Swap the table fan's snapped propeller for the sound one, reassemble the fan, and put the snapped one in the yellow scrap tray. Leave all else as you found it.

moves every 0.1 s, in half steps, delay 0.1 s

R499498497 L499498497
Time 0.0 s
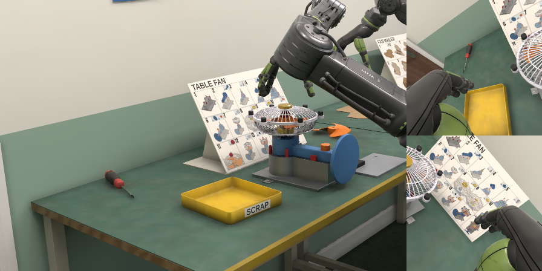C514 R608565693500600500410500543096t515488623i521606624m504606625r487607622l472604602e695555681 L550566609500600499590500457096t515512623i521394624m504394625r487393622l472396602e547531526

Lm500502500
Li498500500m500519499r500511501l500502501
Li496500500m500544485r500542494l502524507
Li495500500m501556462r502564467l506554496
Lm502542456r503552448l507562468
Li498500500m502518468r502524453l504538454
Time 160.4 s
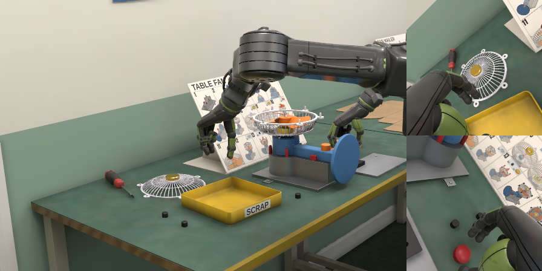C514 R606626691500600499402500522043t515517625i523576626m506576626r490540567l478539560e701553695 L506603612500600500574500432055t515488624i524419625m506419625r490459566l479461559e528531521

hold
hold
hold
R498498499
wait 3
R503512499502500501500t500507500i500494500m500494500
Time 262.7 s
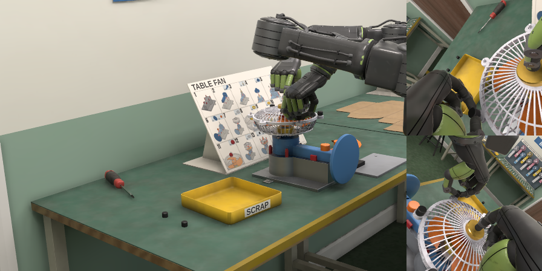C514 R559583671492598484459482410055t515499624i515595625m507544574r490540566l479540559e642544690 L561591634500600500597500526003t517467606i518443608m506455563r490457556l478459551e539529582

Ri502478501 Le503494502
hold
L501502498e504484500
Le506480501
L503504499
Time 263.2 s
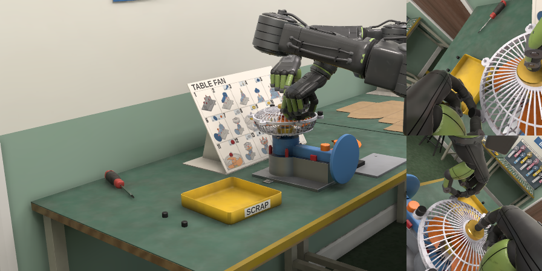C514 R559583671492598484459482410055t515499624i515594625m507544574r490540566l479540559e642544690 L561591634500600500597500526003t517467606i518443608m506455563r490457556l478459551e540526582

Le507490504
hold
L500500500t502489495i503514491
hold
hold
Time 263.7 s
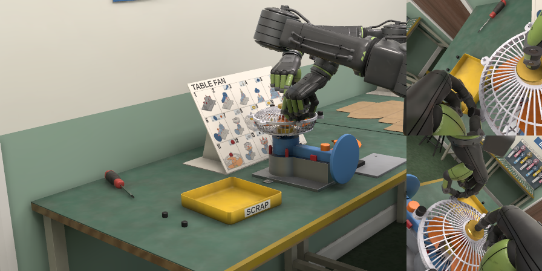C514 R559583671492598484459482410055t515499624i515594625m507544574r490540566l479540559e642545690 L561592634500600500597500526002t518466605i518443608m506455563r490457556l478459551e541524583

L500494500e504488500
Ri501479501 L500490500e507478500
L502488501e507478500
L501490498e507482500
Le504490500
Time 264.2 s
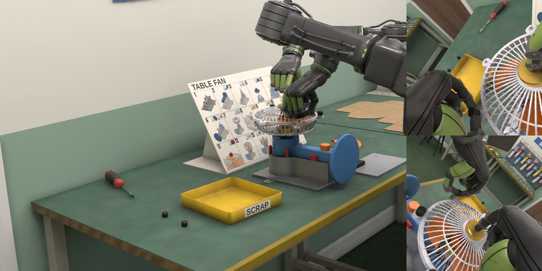C514 R559583671492598484459482410055t515499624i515594626m507544574r490540566l479540559e642544690 L561590634500600500596500526002t518466606i518443608m506455563r490457556l478459551e542520582

hold
hold
hold
L502504501
L503508502
L501510503
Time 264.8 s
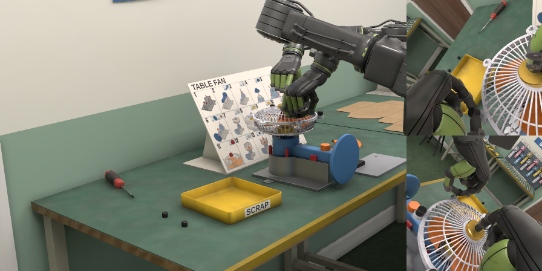C514 R559583671492598484459482410055t515499624i515594626m507544574r490540566l479540559e642544690 L561591634500600500597500526002t518466606i518443608m506455563r490457556l478459551e543520583

L500508500t500490496
hold
Ri502480500 L500502500
hold
hold
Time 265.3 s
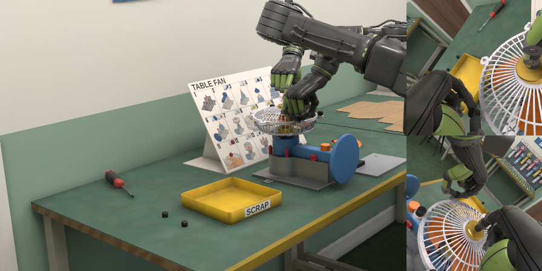C514 R559583671492598484459482410054t515499624i515593625m507544574r490540566l479540559e642544690 L561592634500600500596500526003t517466606i518443608m506455563r490457556l478459551e543521583

Ri502481501 L501500498t501492497i502511493
L501502498t501497499i501504498
L500502500t500501500i500499500
Lt500503500i500497500
Lt499505500i499495500
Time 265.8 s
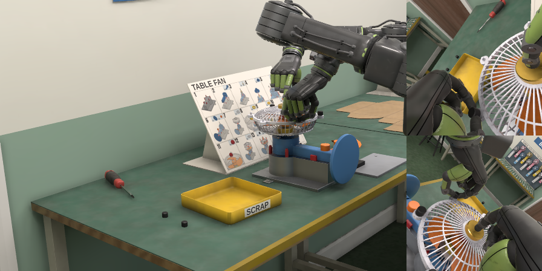C514 R559583671492598484459482410054t515499624i515594625m507544574r490540566l479540559e642544690 L561592634500600500597500526005t518467607i518442609m506455563r490457556l478459551e543521583

Ri501481501 L501496498t499506501i499493499m500501505r500502504l500500503
Ri501482501 L501490498t499504500i499495499m500501506l500501503
L500486500t501500500m500500506r500502507l501502506
L500484500t501498499m500500506r500500504
L500484500m500501505r500500504l500500503
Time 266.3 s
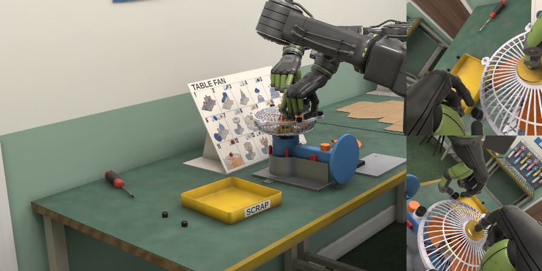C514 R559583671492598484459482410054t515499624i515593625m507544574r490540566l479540559e642544690 L561591634500600500597500526013t517472607i517435607m506456569r490459561l479460556e543520583

L500490500i500501500m500501504l500500502
Lr500500502l500500502
Lr500500502
Ri502483501
Lt500496500i501505500r500501501
hold
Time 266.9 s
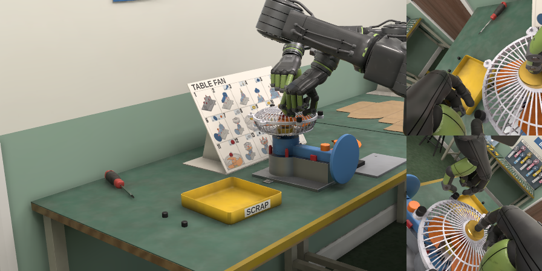C514 R559583671492598484459482410054t515499624i515594625m507544574r490540566l479540559e642544690 L561589634500600500596500526010t518471606i518436607m506457574r490459566l478461559e543519583

L501502498t500496500
Lt500497500i500505500
L500504500
L500508500t499498500i500505500
L500510500t500498500i501505500
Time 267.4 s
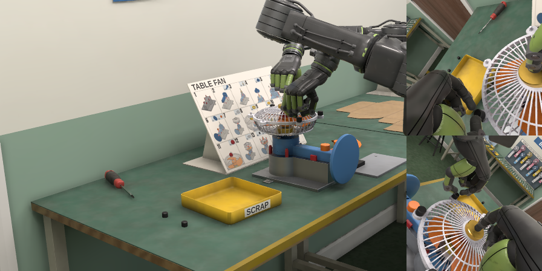C514 R559583671492598484459482411054t515499624i515594625m507544574r490540566l479540559e642544690 L561590634500600500596500526000t518465606i519443607m506457574r490460566l479461559e543520583

Ri501484501 L501514498t500498501
L501518498t500498501i500504501
L501516498498500499500t500497501
Ri501484502
Lt500497501
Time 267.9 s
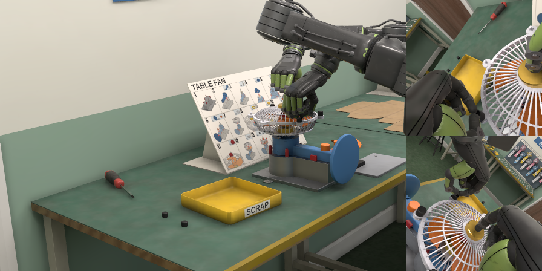C514 R559582671492598484459482411054t515499624i515594625m507544574r490540566l479540559e642544690 L561590634499600501596501527000t517462605i519448606m506457574r490460566l479461559e542520583

L503516499t500497501
hold
Ri502485501
Lt501497501i500498502
Lt501508501i499490501
L501510498t500522502i497476501
L499502497t499525502i496473501
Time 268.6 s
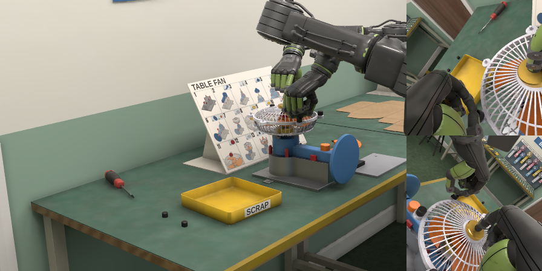C514 R559582671492598484459482411055t515499624i515594626m507544574r490540566l479540559e642544690 L561591634499600501596501527000t517460604i519445605m506457574r490460566l479461559e543520583

Ri502485500 L501498498t500523502
L500492500t499509500i499497500
L497482498500502500500t500498500i501505501
Ri501485501 L488474493500506500500t500495500e497476482
L463474480500520500500e490454452
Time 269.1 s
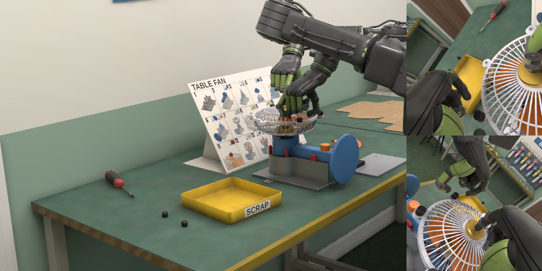C514 R559583671492598484459482411055t515499624i516594625m507544574r490540566l479540559e642544690 L561589634500600500597500525027t517482607i516425608m506457574r490460566l479461559e542518581

L436480466500536500500t500497500e470460419
L416496454501548498500i500501500
L399514446500558500500
L398532445502562501500
Ri501484502 L404542446502560501500
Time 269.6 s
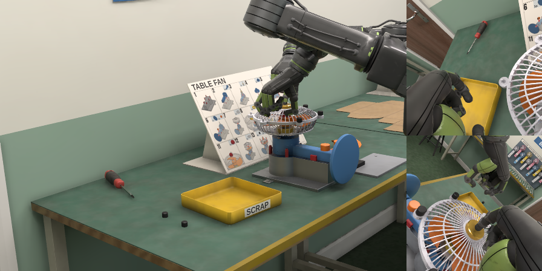C514 R559583671492598484459482411055t515499624i515594625m507544574r490540566l479540559e642544690 L540588623500600500599500484022t517478607i517428608m506457574r490460566l479461559e530517550

L407550448501556503500
L408554451501550503500
L407554453500538500500
L405554452500528500500
Ri501486501 L404554451502520501500
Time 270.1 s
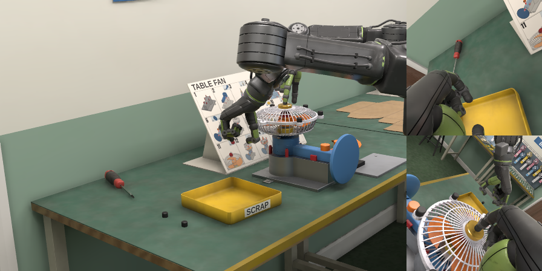C514 R559582671492598484459482410054t515499624i515593626m507544574r490540566l479540559e642544690 L514602609501600500581499442022t517478607i517428608m506457574r490460566l479461559e528531520

L405550452502514501500e507546453
L404550451500508500500e506536466
L404552454501504503500
Ri500487501 L406552455501502503500
L408554456500502500500e496528507
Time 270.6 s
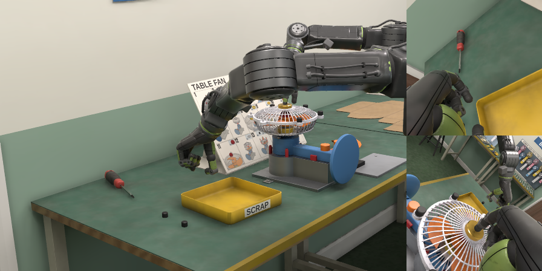C514 R559582671492598484459482410054t515499624i515593626m507544574r490540566l479540559e642545690 L488617596500600500575500434022t517478607i517428608m506457574r490460566l479461559e530540512

L416556461500502500500e493532515
L431556467e494530522
Ri501488501 L458548481501500503500e494524522
L485538493e495518516
Re497496501 L498522499e497512510
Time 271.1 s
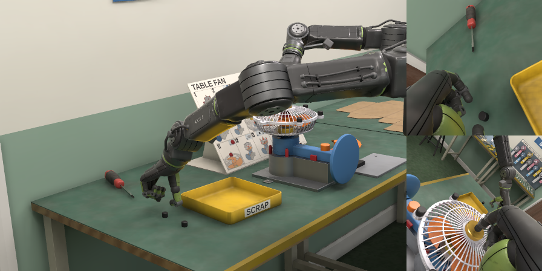C514 R559582671492598484460482410054t515499624i515593626m507544574r490540566l479540559e642545690 L470632587501600500574500433022t517478607i517428608m506457574r490460566l479461559e528547517

Ri500488501 L502506501e501500503
Le498500503
Ri500488501
hold
Ri501488501
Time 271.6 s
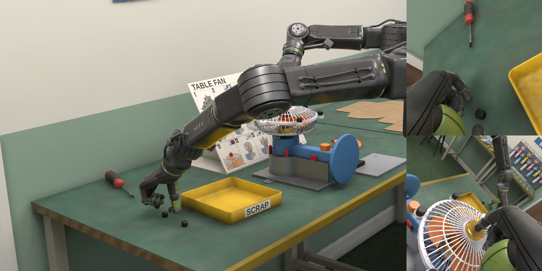C514 R559583671492598484459482410055t515499624i515594626m507544574r490540566l479540559e642544690 L470634587500600500574500433022t517478607i517428608m506457574r490460566l479461559e528547518

hold
Ri501489501 L502504501t500496500i500505500
L501514503
L499520502i500505500
L500518500t501498500i501505500
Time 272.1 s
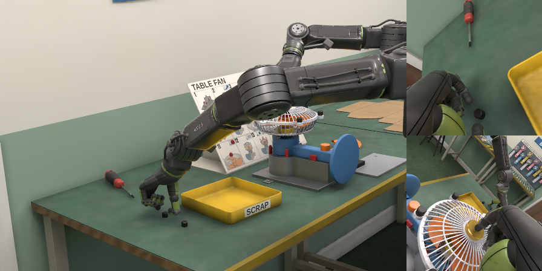C514 R559583671492598484459482410055t515499624i515594625m507544574r490540566l479540559e642544690 L470636587500600500574500433016t517475607i517432608m506457574r490460566l479461559e528549519

L502510501t501498500i501505500
Lt500502500i501505500
Lt499503500i500505500
Li500505500
Li501505500
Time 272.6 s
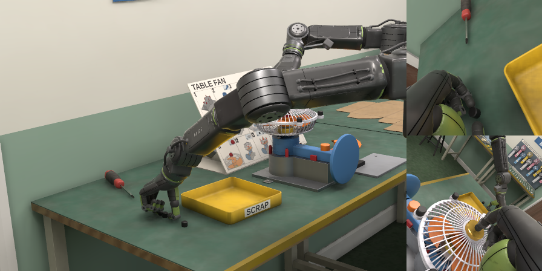C514 R559583671492598484459482410055t515499624i515594625m507544574r490540566l479540559e642544690 L470638587500600500574500433013t517476607i518439608m506457574r490460566l479461559e527550520

Li501505500
Li500505500
Li500505500
L502488501t500499499i500501499
L502470501t501495499i501503498r500500499
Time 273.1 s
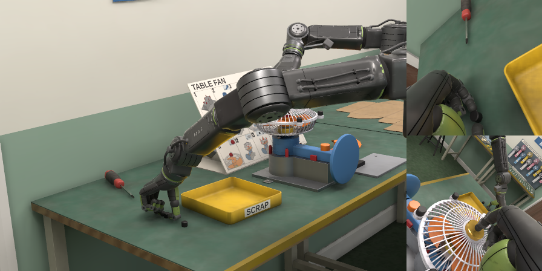C514 R559583671492598484459482410055t515499624i515594625m507544574r490540566l479540559e642544690 L470638587500600500574500433010t516476607i519446608m506457574r490460566l479461559e527549519

L513452510500502500500t501495500i500503500r499500500
Ri500489501 L533442527t501495500
L550432544500502500500t500495500r500500501
L563426554500504500500t500495500e501468498
L570426561t500495500e500468504
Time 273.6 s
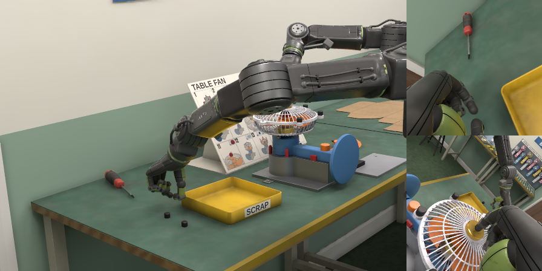C514 R559583671492598484459482410055t515499624i515594625m507544574r490540566l479540559e642544690 L478623594500600500573501432002t517469606i519449608m506457574r490460566l478461559e528542516

L575430565498502499500t500495500e498468515
Ri501489501 L579436567499502497500t500495500
L582440566t500495500
Ri501489501 L585440568500502500500t500495500
L586444566t500495500e495468546
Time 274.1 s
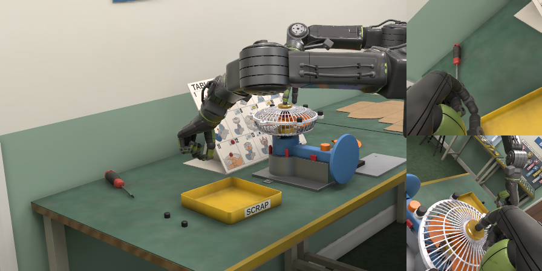C514 R559583671492598484459482410055t515499624i515594625m507544574r490540566l479540559e642544690 L498605612500600500572500430000t517462607i519449608m506457574r490460566l478461559e527535522

L586448566498502499500t500499499i500502499e496466556
L586448566t501498498i501503498m500500498r500500498l501500498e498468564
L588450567m500500497r500500497e502466567
L587454565501502498500m500500497r500500497l500500497e506468571
L578462557t500498499m500500497r500500497e509472566
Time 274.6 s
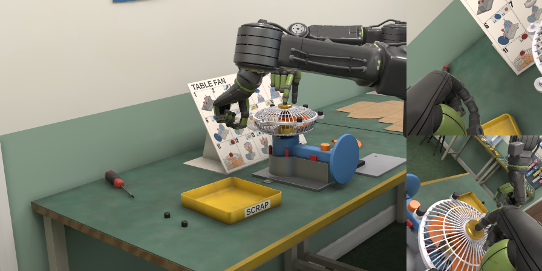C514 R559583671492598484459482410055t515499624i515595625m507544574r490540566l479540559e642544690 L522591630500600500571500430000t518460606i520449608m507457572r490460564l479460558e527526539

L564478546r500499498l500500498e510480557
L546494535m500500498r500499498e509490547
Ri501488502 L537506527
L525508517
Ri501487502 L510504506
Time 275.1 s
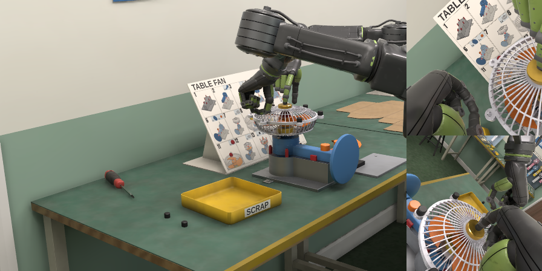C514 R559583672492598484459482410055t515499624i515595625m507544574r490540566l479540559e642544690 L536588641500600500571500429000t518460606i520449608m507457569r490459561l479460555e529523552

hold
L501500498
hold
Ri501487501 L494496491t500500499i500500499
L481488477500498500500t500508500i499491500m500500502r500500502l500500502
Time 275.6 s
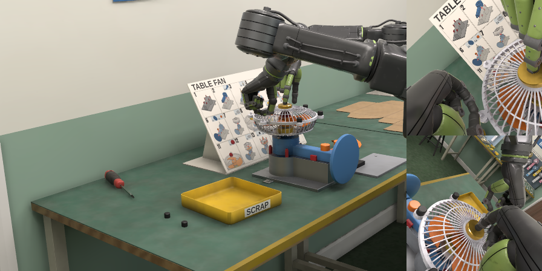C514 R559583671492598484459482410055t515499624i515595626m507544574r490540566l479540559e642544690 L537589641500600500570500429000t518460606i520449608m507457569r490459561l479460555e529523551

L469482462t499514500i498481500m500500505r500500503l500500503
Ri501486501 L461482453500498500500t499515500i497480500m500500505r500499503
L451498449500496500500t499512501r500500502e494506440
L439522447r500500502l500500501e494518440
L430542446t500503500l500500501e495526439
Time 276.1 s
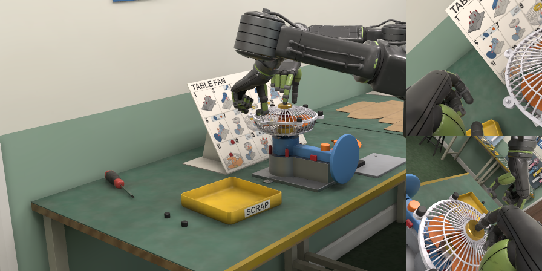C514 R559583671492598484459482410055t515499624i515594625m507544574r490540566l479540559e642544690 L526587630500600500572500431020t516477606i517428608m507457574r490459565l478460558e527525536

L423554442r500501501
L421558441
L421558441499498502500
L424556440
L424554440e506524459
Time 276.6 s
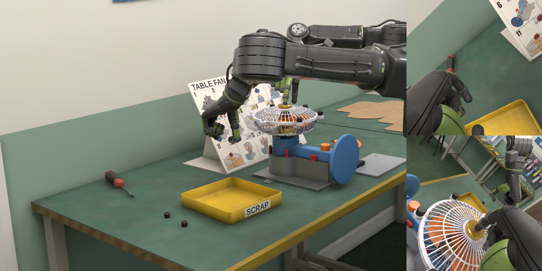C514 R559583671492598484459482410055t515499624i515594625m507544574r490540566l479540559e642544690 L505602614500600500573500431022t517479606i517427608m507457574r490460566l478460559e528535521

L423556437e506520466
L425554438
Ri501488502 L425556435500498500500
L425554438
L431558444
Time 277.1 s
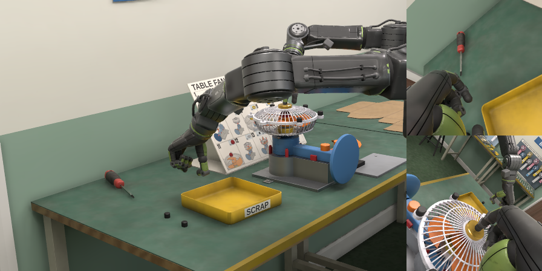C514 R559582671492598484459482410055t515499624i515594626m507544574r490540566l479540559e642544690 L484618596501600500573499432022t517479606i517427608m507457574r490460566l478460559e529542513

L438560451501498503500
L456556464
L480544483
L493528496
Ri500488501 L500512500
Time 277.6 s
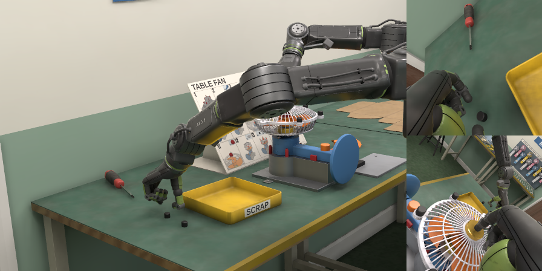C514 R559582671492598484459482410055t515499624i515594626m507544574r490540566l479540559e642544690 L472633586500600500574500432022t517479606i517427608m507457574r490460566l478460559e528548515

hold
hold
Ri501488500
L502504501t501495500i501505500
L499514502
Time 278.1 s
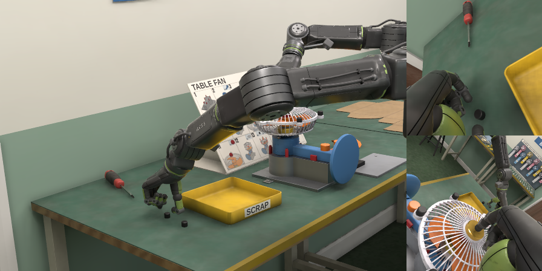C514 R559583671492598484459482410055t515499624i515594625m507544574r490540566l479540559e642544690 L472634586500600500574500433021t517478606i517428608m507457574r490460566l478460559e528548516

L497518501i500505500
L499516502i500505500
L502510501i501505500
Lt500499500i501505500
Ri500489502 L500498500t500497500i501505500
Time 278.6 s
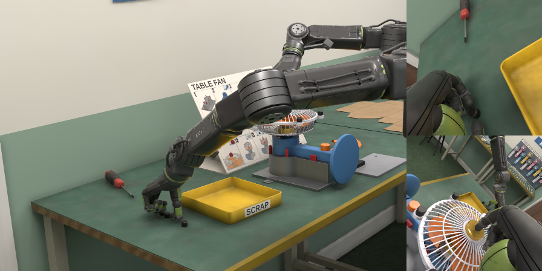C514 R559583671492598484459482410055t515499624i515594625m507544574r490540566l479540559e642544690 L472638586500600500574500432012t518473606i518437608m507457574r490460566l478460559e528550517

Lt500496500i500505500
L502498501t500496500i500505500
Lt500496500i500505500
Lt500496500i501505500
Ri501488501 Lt500499499i500502498
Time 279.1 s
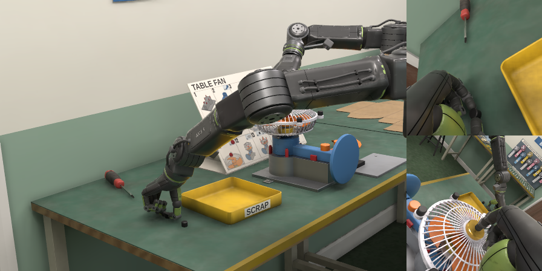C514 R559583671492598484459482410055t515499624i515595625m507544574r490540566l479540559e642544690 L472638586500600500574500432005t517469607i518442609m507457574r490460566l478460559e528550517

Lt501494497i502506496m500500498r500499498l501500498
Lt501489494i502511493m500500497r500500497
Lt501488494i502511493m500500497l501500497
Lt501488494i502514492m500500497r500500497
Li503514492m500500497r500500497l500500498
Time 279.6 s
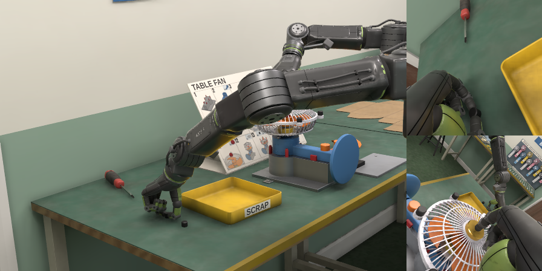C514 R559583671492598484459482410055t515499624i515594625m507544574r490540566l479540559e642544690 L471638586500600500574500432003t518467606i518442608m507456570r491460563l479460556e528550517

Lm500500497l500500498
Lm500500497r500500497l500500498
L502488501
L503472502m500500497r500500497l500499498
L515456514
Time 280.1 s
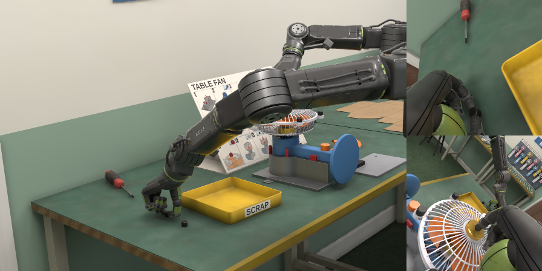C514 R559583671492598484459482410055t515499624i515594625m507544574r490540566l479540559e642544690 L472635586500600500574500432003t518466606i518442608m507456566r491460559l479460553e528549516

L533452530
Ri501489502 L553448548m500499498r499499499l500499498
L569446563
L580442572
L584440574r500498499e493478526
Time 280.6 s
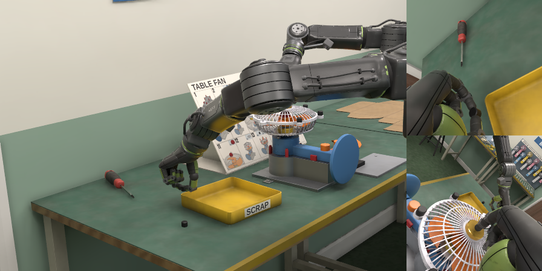C514 R559583671492598484459482410055t515499624i515595626m507544574r490540566l479540559e642544690 L486621600499600500574501433003t518466606i518442608m507455563r490459557l478459551e528544516

Ri501488501 L581440570e492474537
L582436569e492474540
L582434566499498497500e493472542
L579432562e494470548
Ri501488501 L581428563e497464552
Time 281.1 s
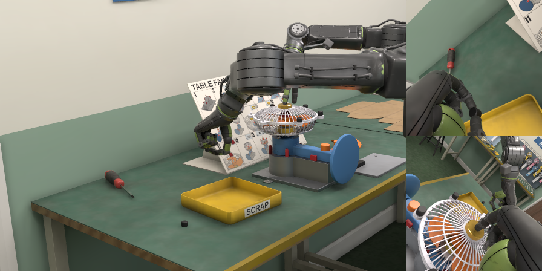C514 R559583671492598484459482410055t515499624i515594626m507544574r490540566l479540559e642544690 L508604619500600500575500433003t518466606i518442608m507455563r490458556l478459551e526537527

L583430560e500462558
L580432558e503460560
L577436558500502500500
L569454551500504500500
Ri501488501 L556480543500506500500
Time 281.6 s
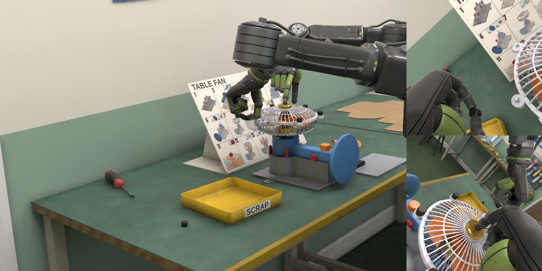C514 R559583671492598484459482410055t515499624i515595625m507544574r490540566l479540559e642544690 L529587634499600500574500433003t518466606i518442608m507455563r490458556l478459551e527527543

L544502536500506500500
L535514531499506497500
Ri501487501 L523514521501506498500e503502525
L508506510
hold
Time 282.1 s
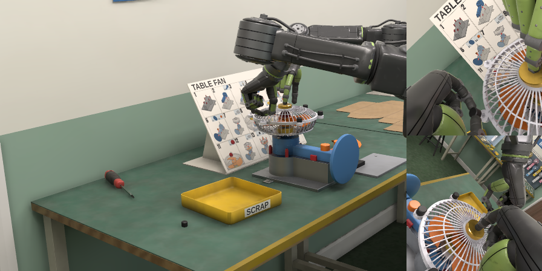C514 R559583671492598484459482410055t515499624i515595625m507544574r490540566l479540559e642544690 L537589642500600500570500429003t518466606i518442608m507455563r490458556l478459551e528527551

hold
L501498498
Ri501487501
L500502500
L499510502
L499512502
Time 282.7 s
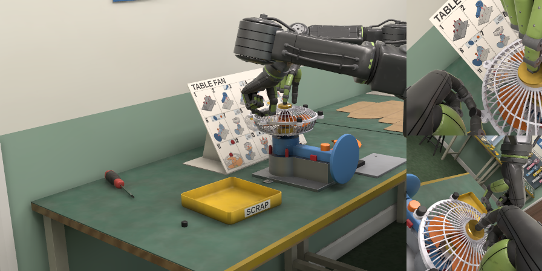C514 R559583671492598484459482410055t515499624i515595625m507544574r490540566l479540559e642544690 L537590642500600500570500429003t518466606i518442608m507455563r490458556l478459551e528528552

L500510500
Ri501486502 L501506498
hold
L500500500
hold
Lt500489495i503515491r500499499
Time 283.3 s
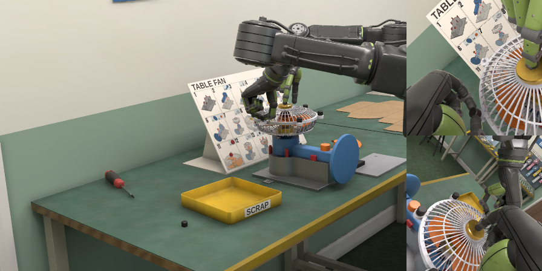C514 R559583671492598484459482410055t515499624i515595625m507544574r490540566l479540559e642544690 L537592642500600500570500429003t518466606i518442608m507455563r490458556l478459551e528529552

L500502500t501485492i504518488
L500510500t501484492i504519487
L500514500t501484491
L501516498
L503518499498500499500
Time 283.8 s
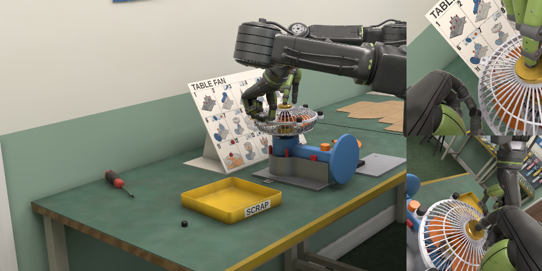C514 R559583671492598484459482410055t515499624i514595625m507544574r490540566l479540559e642544690 L536593642500600501570501429003t518467606i518442608m507455563r490457556l478459551e527530552

hold
hold
Ri502486501 L503510499t500491496i502510494
L503504499t500500501i500501500
L501502498t500502500i500498500
L501496498t500505500i500496500
